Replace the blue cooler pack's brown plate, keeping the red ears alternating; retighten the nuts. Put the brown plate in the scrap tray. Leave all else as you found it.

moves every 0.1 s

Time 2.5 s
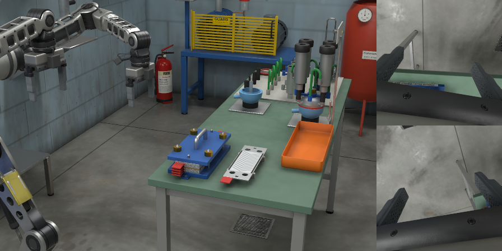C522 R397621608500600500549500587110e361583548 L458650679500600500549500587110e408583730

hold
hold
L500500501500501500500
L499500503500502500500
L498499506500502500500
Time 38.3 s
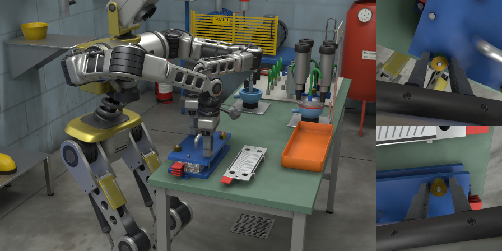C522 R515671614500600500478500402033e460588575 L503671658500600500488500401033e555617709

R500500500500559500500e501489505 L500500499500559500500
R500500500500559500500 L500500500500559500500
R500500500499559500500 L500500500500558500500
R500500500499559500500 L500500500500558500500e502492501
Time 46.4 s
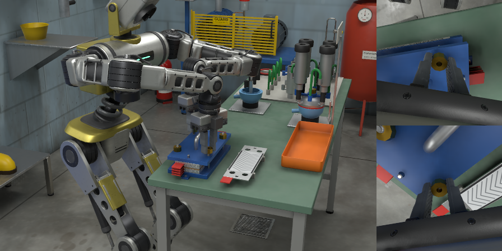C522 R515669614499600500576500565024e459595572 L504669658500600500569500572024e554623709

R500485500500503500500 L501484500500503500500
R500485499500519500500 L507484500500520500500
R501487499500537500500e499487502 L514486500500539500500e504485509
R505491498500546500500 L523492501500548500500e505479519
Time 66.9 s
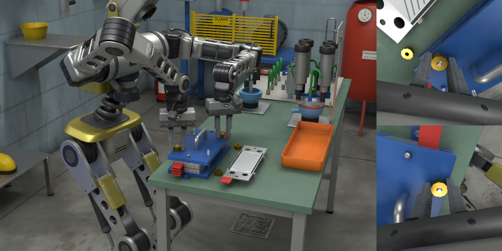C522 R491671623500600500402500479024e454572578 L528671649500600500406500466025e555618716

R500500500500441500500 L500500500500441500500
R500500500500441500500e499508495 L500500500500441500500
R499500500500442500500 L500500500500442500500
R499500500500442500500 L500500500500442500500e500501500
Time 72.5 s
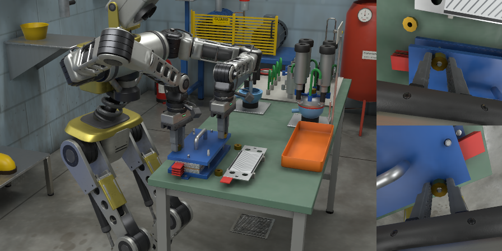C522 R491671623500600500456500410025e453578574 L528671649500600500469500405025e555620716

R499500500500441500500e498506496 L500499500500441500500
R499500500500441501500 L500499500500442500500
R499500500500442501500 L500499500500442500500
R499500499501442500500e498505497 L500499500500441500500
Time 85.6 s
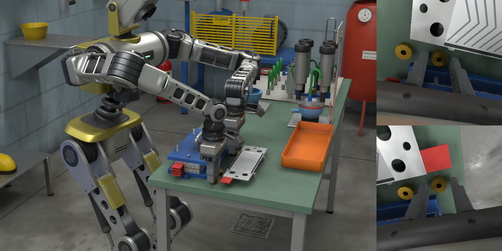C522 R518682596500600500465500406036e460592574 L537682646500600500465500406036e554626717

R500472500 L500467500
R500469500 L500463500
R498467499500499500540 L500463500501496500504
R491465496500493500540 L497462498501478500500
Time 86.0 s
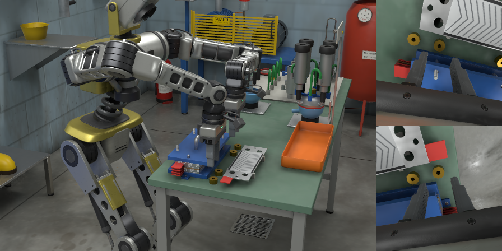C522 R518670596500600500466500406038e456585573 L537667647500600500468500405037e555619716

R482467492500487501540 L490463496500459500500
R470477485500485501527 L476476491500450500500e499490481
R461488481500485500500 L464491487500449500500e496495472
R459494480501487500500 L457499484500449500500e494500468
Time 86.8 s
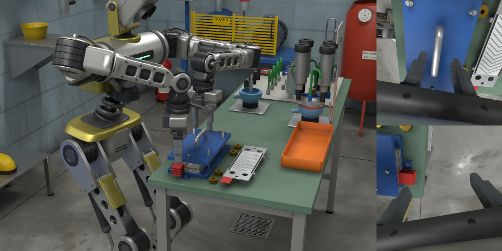C522 R492658584500600500501500400096e428580562 L510660636500600500592500460040e551613695

L495521498500488500500
R500500500 L499518500
L500512500
L500506500
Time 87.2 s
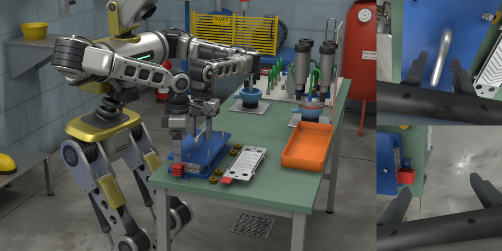C522 R492658583500600500501500400096e427581562 L509666636500600500594500465040e551617694

hold
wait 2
L500500500500500500460
hold
hold
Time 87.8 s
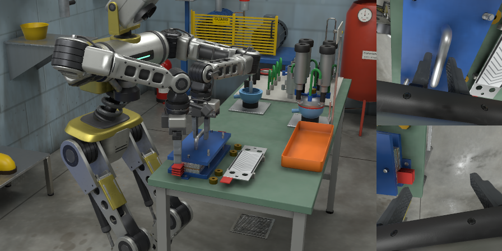C522 R492658583500600500501500400096e427581562 L509667636500600500594500465013e551618694

hold
L500497500
L500489500
L500479500
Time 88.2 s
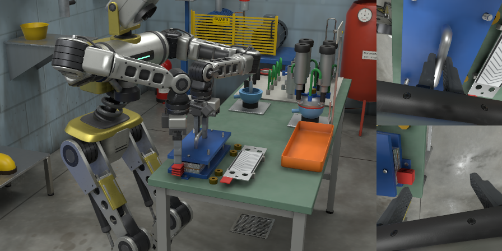C522 R492658583500600500501500400096e427581562 L509665636500600501594500465013e551617694

L500469499
L503465505
L510472518
L518483531
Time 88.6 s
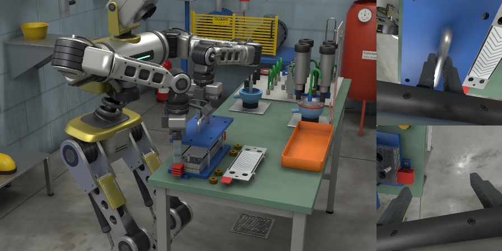C522 R492658583500600500501500400096e427581562 L512653641500600500594500465013e552611697

L524492540
R501500503500498500500 L526495545
R503500510500493500500 L525497547
R506500520499487500500 L526497546e500496560
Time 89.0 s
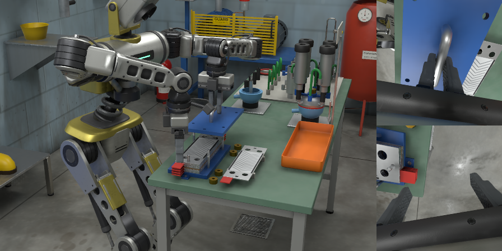C522 R493658586500600500509500400096e428581563 L523652661500600500594500465013e556612721

R511501532500479500500e523495507 L526498546e494496562
R514501542500472500500e531495510 L526497546e488497562
R515502546500470500500e534497512 L526497546e482496561
R515502546500470500500e535499515 L526497546e476495558
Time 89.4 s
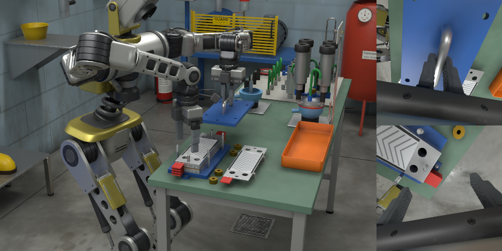C522 R499659605499600499549500413096e441579567 L534652682500600500593500465013e550610749

R515501546501469499500e535500517 L526497546e472494555
R515501546501469500500 L526498545
R516502546501470500500 L524503542
R515504543501472500500 L519513534
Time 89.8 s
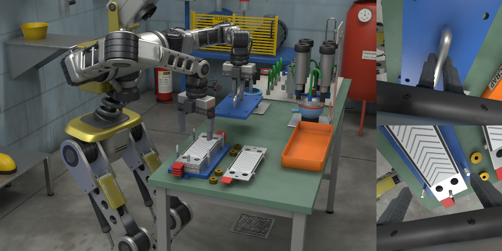C522 R506659626499600500583501444096e457580576 L545655702500600500594500465013e536608771

R512507537500475499500 L510526518
R509510528500482499500 L503535506
R505511514501491500500 L500535500
R501510504501497500500 L499529499
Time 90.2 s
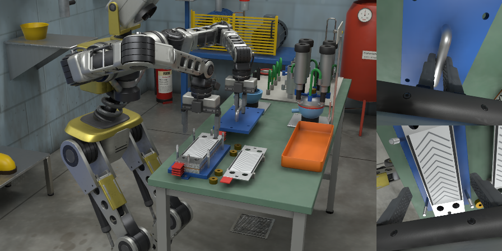C522 R509663636499600500593501464096e467583583 L547669705500600500594500465013e532608775

L499521499
R499501500 L499514500
L499510500
L499505499
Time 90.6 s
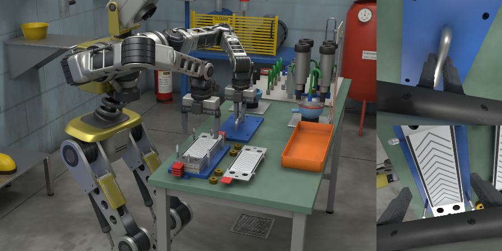C522 R509664636500600500594500465096e467584583 L547678705500600500594500465013e532610774

L500500499
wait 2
L500497500
hold
R500500500
hold
L500500500500500500527
hold
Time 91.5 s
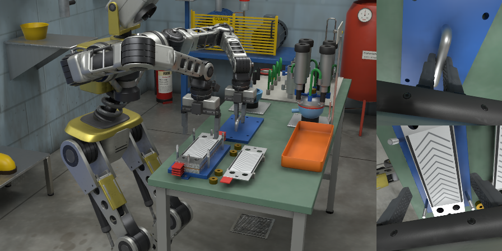C522 R509664636500600500594500465096e467584583 L547678705500600500594500465025e533610774

hold
hold
hold
hold
R500508500
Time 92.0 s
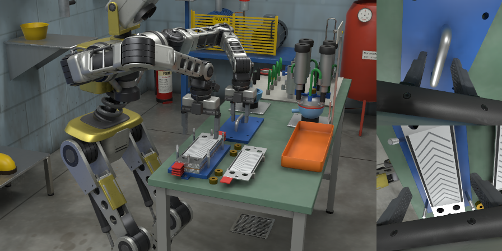C522 R509665636500600500594500465096e467584583 L547678705500600500594500465040e533610774

R500518500
R501525500
R501527500
R500521500
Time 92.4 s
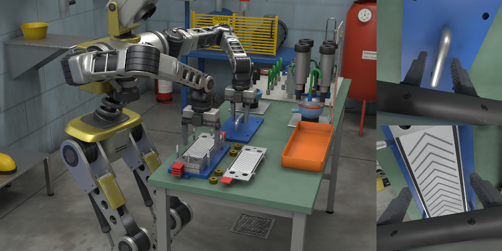C522 R509676636500600500594501465096e470590584 L547678705500600500594500465040e533610774

R500514500
R500507500
hold
hold
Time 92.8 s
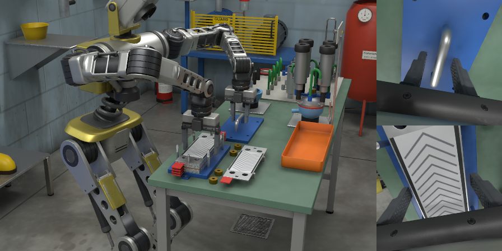C522 R509678636500600500594500465096e470592584 L547678705500600500594500465040e533610774

R500500500500500500460 L499496500
R500498500500500500460 L499491500
R500490500500500500460 L500483500
R500480500500500500490 L500475499500500500540
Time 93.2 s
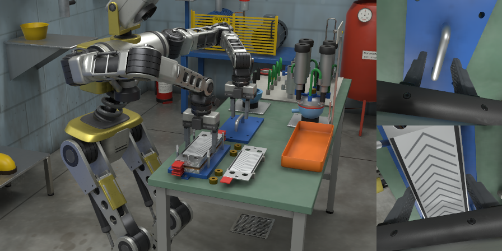C522 R509676636500600500594500465080e470591584 L547673705500600500594500465046e532609775

R500467500500500500490 L497466495500500500540
R499458499500500500490 L493464488500500500535
R497458492 L485477474
R494465483e479481489 L478493462
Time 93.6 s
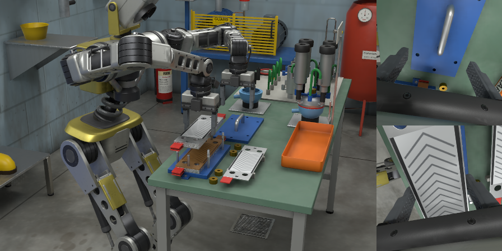C522 R508659633500600500594500465080e465583581 L542661696500600500594500465096e537610770

R489480469e473488482 L476500457
R484493459e467497476 L476500457
R481499455e463503474 L475500457
R482499454e462504477 L475500457e521507445
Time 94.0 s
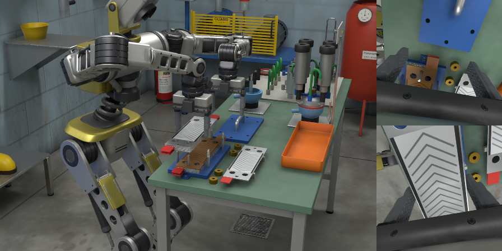C522 R501656615500600500594500465080e451581571 L531661677500600500594500465096e550615748

R482499455e462504480 L476500457
R482499455e462505483 L476500458
R482498455e462506485 L476500458
R482498455e463507488 L476500457
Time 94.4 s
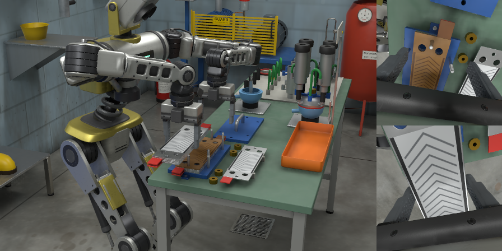C522 R494656595500600501594500465080e434584563 L521661657500600500594500465096e555617723

R483498455e465508491 L475500457
R483499456e467508493 L476501459
R484499460e471508495 L478501462
R486498465e477507497 L481502468
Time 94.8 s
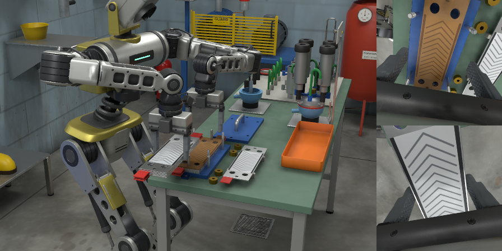C522 R487657576500600500594500465080e419588559 L511661640500600501594500465096e552618700

R490498476e485503499 L489506481
R494498486 L496509492
R498498494 L499506498
hold
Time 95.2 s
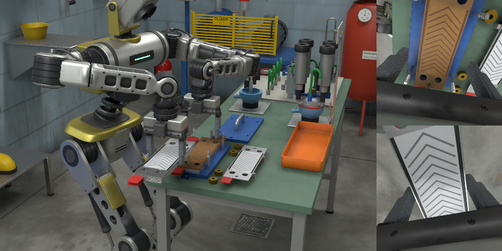C522 R484656570500600500594500465080e414589559 L509664636500600500594500465096e550619694

hold
hold
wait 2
L499510500
L499520500
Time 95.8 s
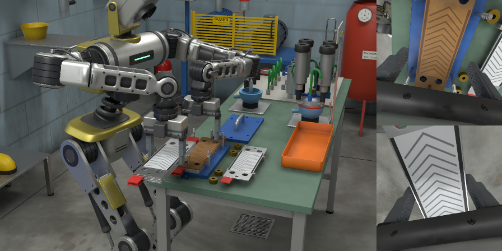C522 R484656570500600500594500465080e415589559 L509667636500600500594500465096e550620694

L500527500
L500530501
L500524501
L500515500
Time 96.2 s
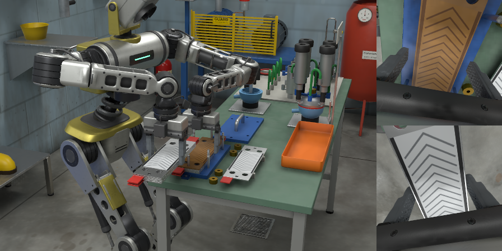C522 R485656570500600500594500465080e415589559 L509678636500600500594500465096e549626696

L500507500
hold
hold
L500500500500500500460
L500500500500500500460
